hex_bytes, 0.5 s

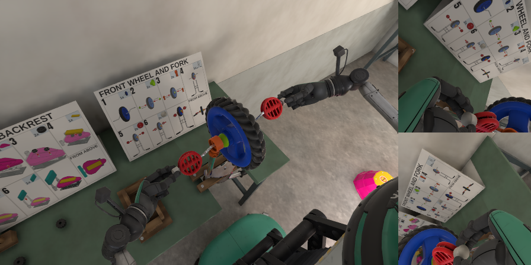R 301 515 462, -83 1 -55, -38 71 59, 13, tips 15 32 124, 23 59 125, 5 61 125, -10 43 56, -22 42 51. L -39 580 233, 81 -1 59, 41 -70 -58, 13, tips 15 -32 124, 24 -60 125, 6 -59 125, -10 -43 56, -22 -42 51. Base. Camera 804, 5 84 54, 100 -5 0

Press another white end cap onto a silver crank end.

80E819848800800800FFF8008008008008008008008008008008008008008008007F780F844800800800FF2800800800800800800800800800800800800800800800800800800
